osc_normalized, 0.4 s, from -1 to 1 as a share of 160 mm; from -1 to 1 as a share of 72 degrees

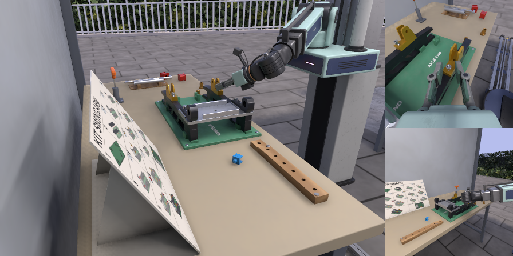R 560 136 909, 43 -77 -47, -87 -49 1, 28. Base. Camera 1015 1127 1237, -28 -86 -43, -95 33 -3

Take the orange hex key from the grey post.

[0.000, 0.000, 0.056, 0.000, 0.000, 0.000, 0.27, 0.000, 0.000, 0.000]
